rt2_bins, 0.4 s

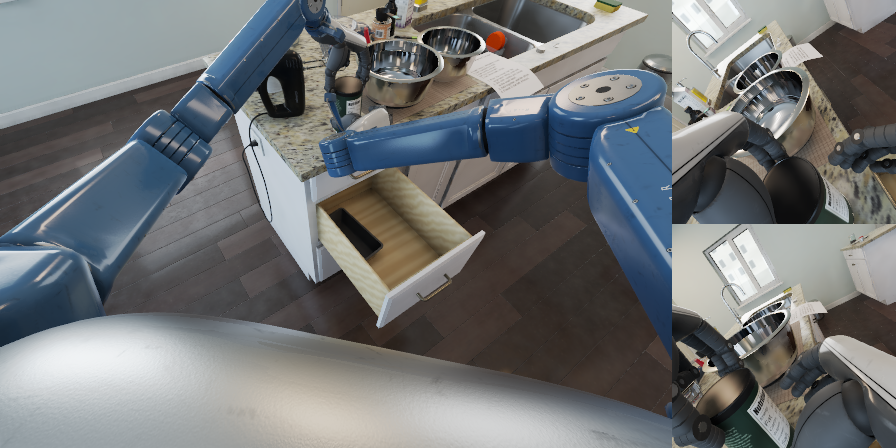R 913 117 522, 78 45 -43, 50 -86 0, 97, tips 21 8 177, 30 126 178, 5 127 178, -18 125 173, -39 125 155. L 974 152 572, 0 0 -100, -81 58 0, 86, tips 21 -11 176, 34 -118 178, 9 -118 177, -14 -57 90, -30 -56 82. Camera 133 16 1076, 58 11 -81, 19 -98 0

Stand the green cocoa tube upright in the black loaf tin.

0 89 99 103 114 166 153 45 128 125 128 128 130 128 128 131 128 128 132 128 127 135 125 128 128 125 128 128 128 138 129 111 127 127 132 128 128 132 127 128 128 125 128 128 125
